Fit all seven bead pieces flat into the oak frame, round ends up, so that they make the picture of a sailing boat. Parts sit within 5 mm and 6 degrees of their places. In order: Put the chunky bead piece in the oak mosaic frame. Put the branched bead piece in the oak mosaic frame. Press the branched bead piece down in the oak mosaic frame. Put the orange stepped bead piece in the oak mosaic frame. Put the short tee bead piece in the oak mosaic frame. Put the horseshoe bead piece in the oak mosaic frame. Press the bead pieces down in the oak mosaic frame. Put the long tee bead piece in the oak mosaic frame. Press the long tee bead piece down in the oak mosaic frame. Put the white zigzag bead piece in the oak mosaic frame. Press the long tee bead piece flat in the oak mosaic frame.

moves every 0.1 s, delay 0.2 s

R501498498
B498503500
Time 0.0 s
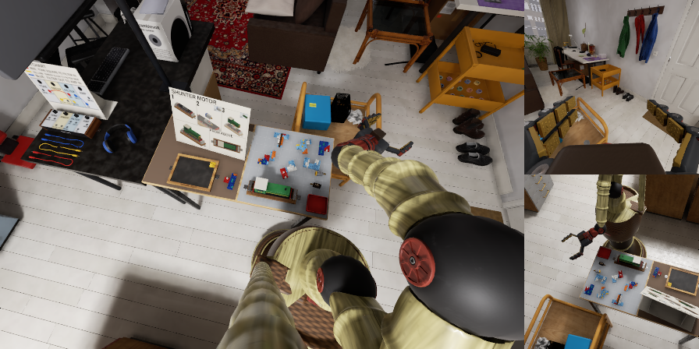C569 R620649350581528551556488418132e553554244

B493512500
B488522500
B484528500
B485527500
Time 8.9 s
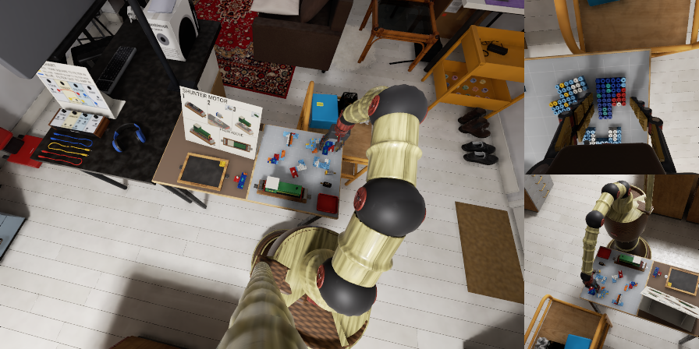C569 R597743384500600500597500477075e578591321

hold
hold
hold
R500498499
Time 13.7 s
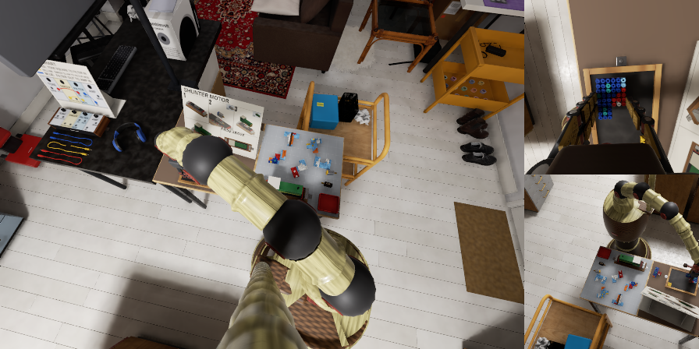C569 R412733347500600500522500597058e475597294

hold
hold
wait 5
R499501495500499500500
R498505492500498500500
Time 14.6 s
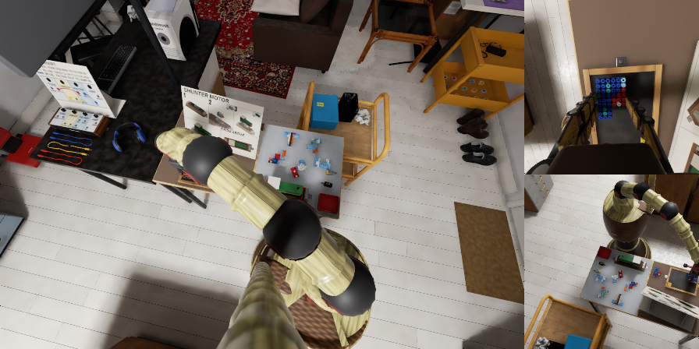C569 R411734347500600500522500597058e475598294

R497507489
R497507490501499500500
R498504493
hold
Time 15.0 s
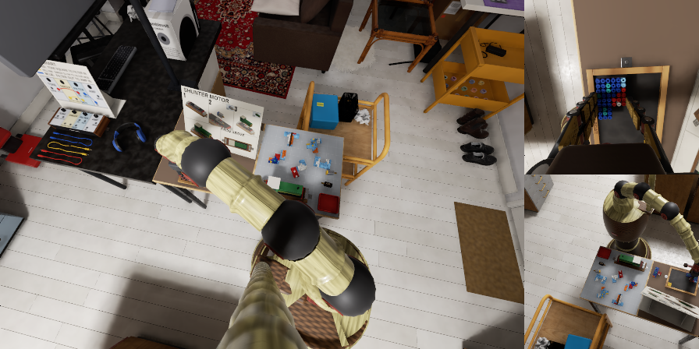C569 R410736344500600500521500598058e474599293

R501499499
R501500499
R501503499
R500505498
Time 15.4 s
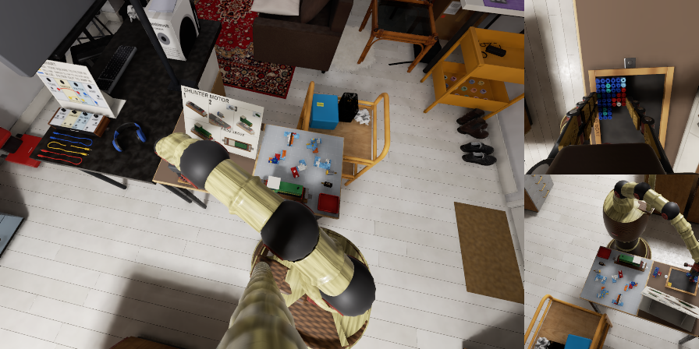C569 R410738343500600500520500598058e473600293

R499505498
R499502498
R500499498
hold
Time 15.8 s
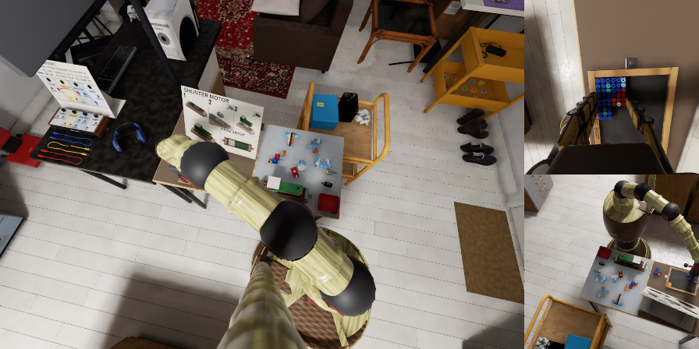C569 R409740343500600500520500598058e473602293

hold
R500498499
hold
R500498499500500500517
hold
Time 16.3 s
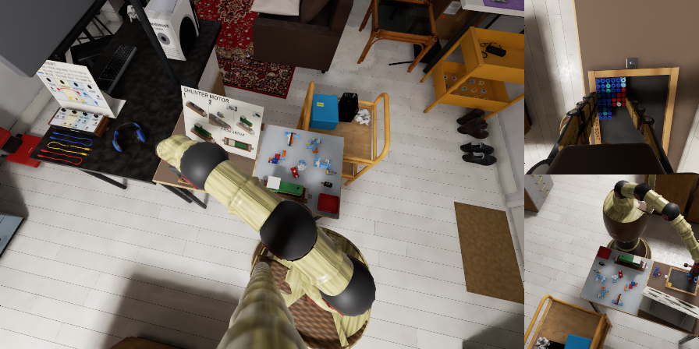C569 R409740343500600500520500598058e472602293

hold
hold
hold
hold
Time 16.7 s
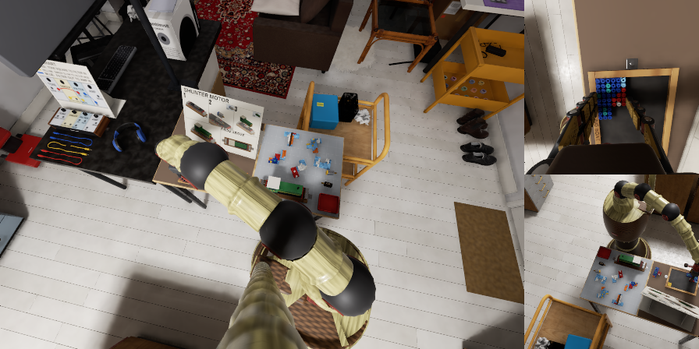C569 R409740343500600500520500598058e472602293

hold
hold
R505495499
R511490500
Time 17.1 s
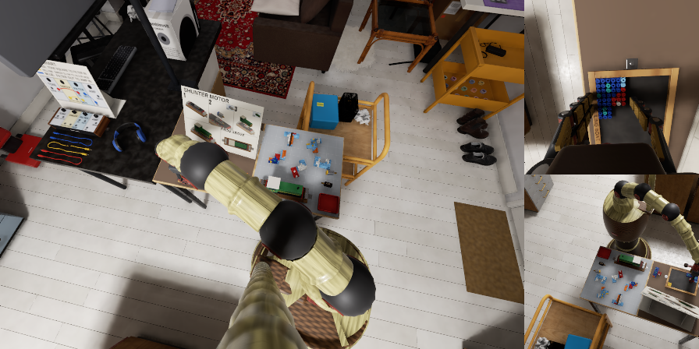C569 R409740343500600500520500598075e472602293

R523485501
R535484502
R547486503
R554487505500501500500
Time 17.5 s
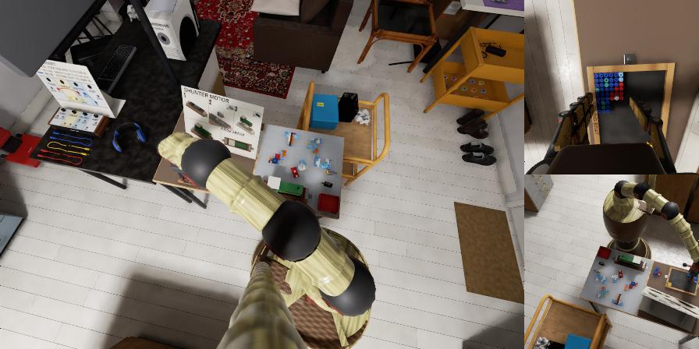C569 R414738343500600500520500598075e475597293

R558489506500505500500
R560490506499510499500
R560492506499514499500
R559493507500516499500
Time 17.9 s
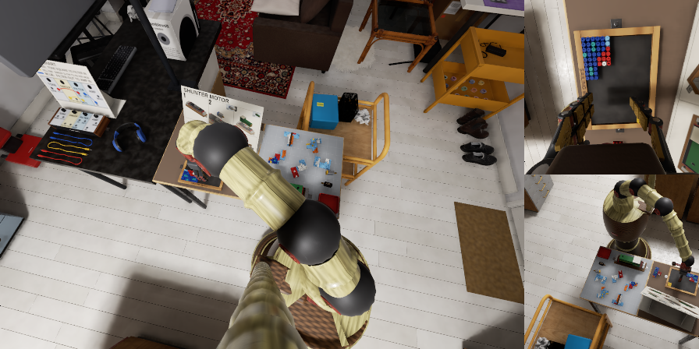C569 R434733346499600501523500597075e485586295

R559494508500517499500
R559494508500516499500
R560495508500516499500
R559496509500516499500
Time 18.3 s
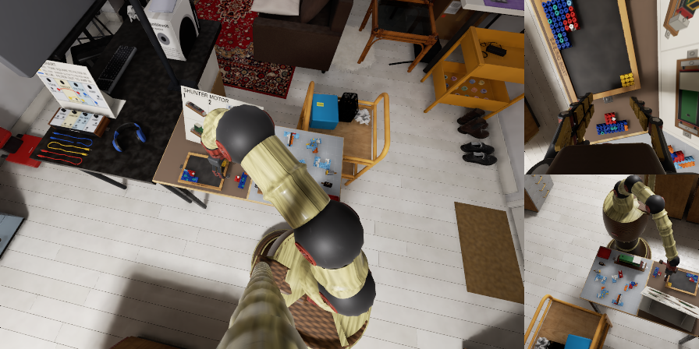C569 R457731349499600500543500590075e498578299

R559497510500516499500
R559497512500516499500
R559498513500516499500
R558499515500516499500
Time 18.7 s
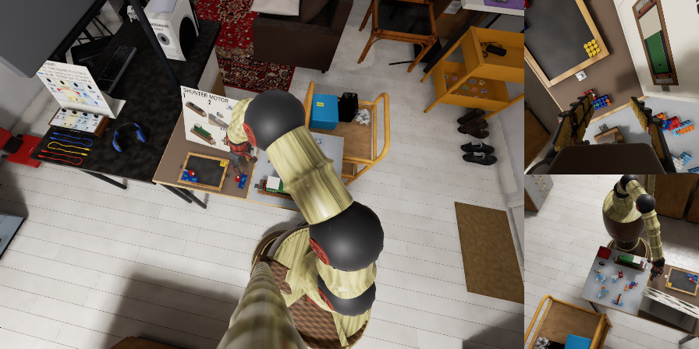C569 R481730353499600500562501578075e511573302

R557501516500516499500
R557501518500517499500
R556502520501517499500
R555503522501516499500
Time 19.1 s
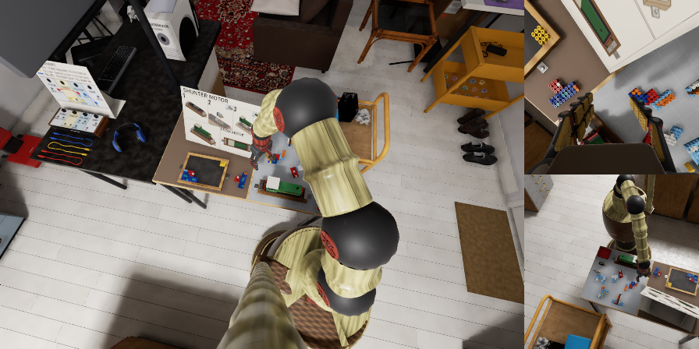C569 R504730359499600499578501563075e524572307

R554504523500516499500
R554504525500516499500
R554503526501516499500
R554502526501516499500
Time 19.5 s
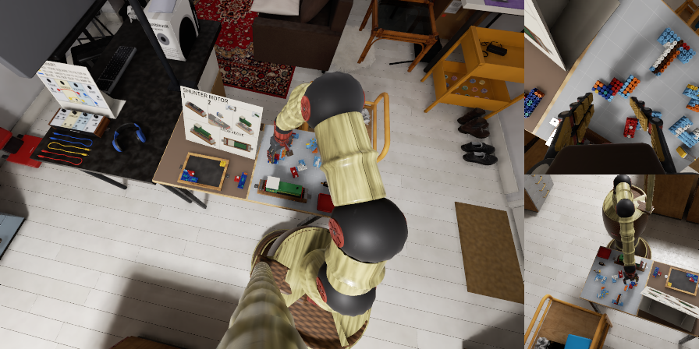C569 R524732366499600500589501546075e537574312

R553500525501516499500
R554499525500516499500
R552499522500514499500
R547500520501511499500
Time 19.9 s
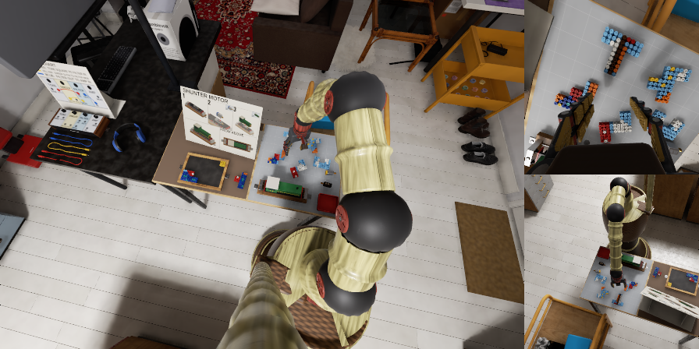C569 R548734378499600500598501521075e550578317

R539501515501506499500
R530502511
R521502507
R512503504
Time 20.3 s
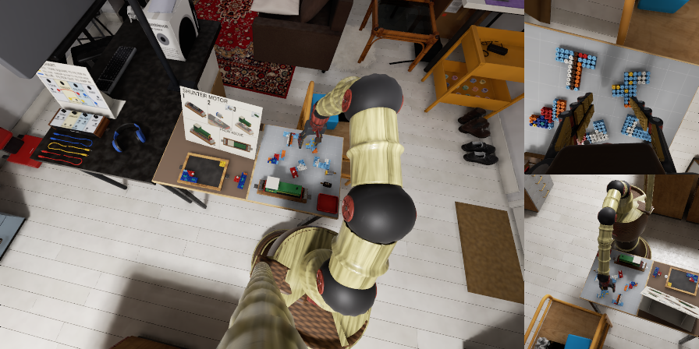C569 R567734386499600500600501506075e561583320

R506503502
hold
hold
hold
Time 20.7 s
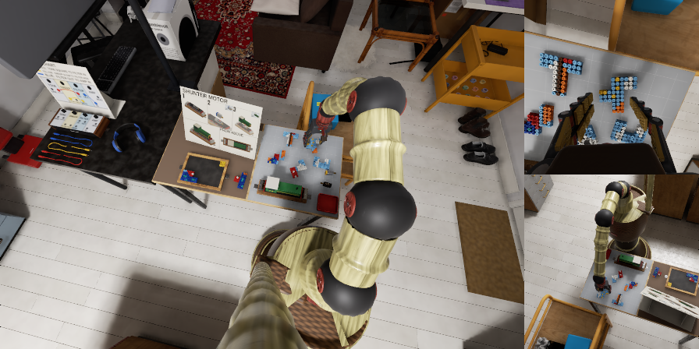C569 R573736389500600500600500506075e564586322

R501498498500501500500
hold
hold
hold
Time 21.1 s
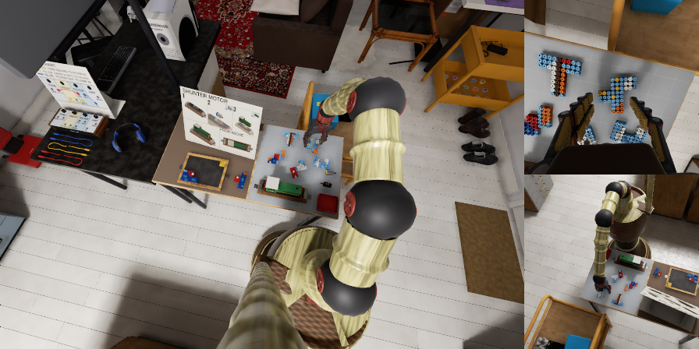C569 R573736389500600500600500505075e564586322

R499504500
R499510500
R499513500
R500511500
R500507499
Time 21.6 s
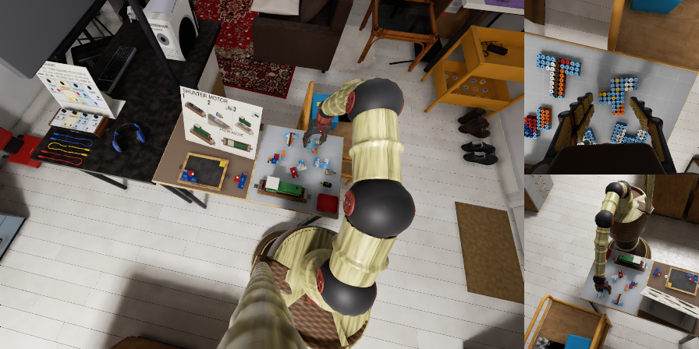C569 R573739389500600499600500505075e564588323

R500504498
hold
hold
R501498499
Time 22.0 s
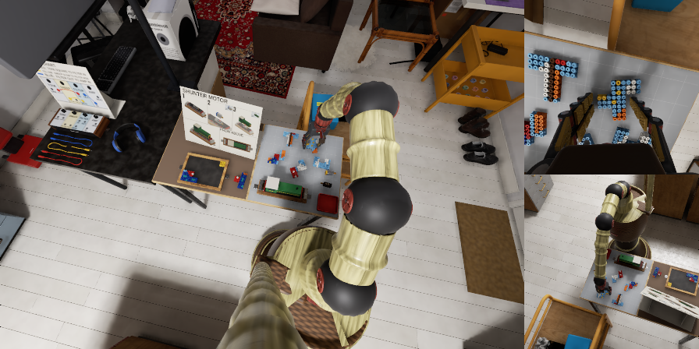C569 R573743389500600500600500505075e564591324

hold
hold
R500498499500500500476
hold
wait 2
